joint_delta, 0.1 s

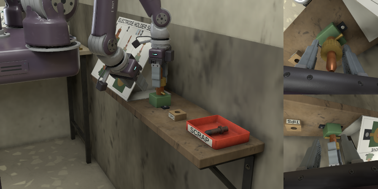R joints -18 -2 82 108 -8 -54 -2, 347 -67 110, 63 33 -70, -47 88 0, 45. L joints -25 47 22 79 0 32 -27, 469 -4 88, 0 0 -100, 79 61 0, 52. Torso joints 847. Base. Camera -130 -1035 438, 43 84 -32, 89 -45 0

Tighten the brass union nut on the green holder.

L501499502498500502774500 B500500500
